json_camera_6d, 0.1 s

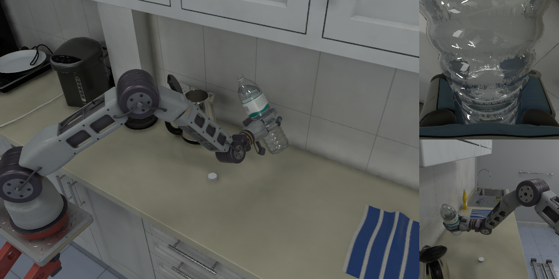R 227 -86 1384, 63 -51 59, -61 15 78, 30, tips 19 -28 144, 18 19 143, -18 19 143, -18 -18 143. Camera 983, -4 -78 -62
{"arm": {"position": [0.227, -0.086, 1.384], "rotation": [0.479, 0.851, 0.217, -0.610, 0.145, 0.779], "gripper": 0.030, "thumb": [0.019, -0.028, 0.144], "index": [0.018, 0.019, 0.143], "middle": [-0.018, 0.019, 0.143], "ring": [-0.018, -0.018, 0.143]}}

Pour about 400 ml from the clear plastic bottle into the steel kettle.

{"arm": {"position": [0.193, -0.107, 1.409], "rotation": [0.587, 0.797, 0.144, -0.586, 0.295, 0.755], "gripper": 0.016, "thumb": [0.018, -0.012, 0.140], "index": [0.018, -0.006, 0.133], "middle": [-0.018, -0.005, 0.133], "ring": [-0.018, 0.005, 0.134]}}
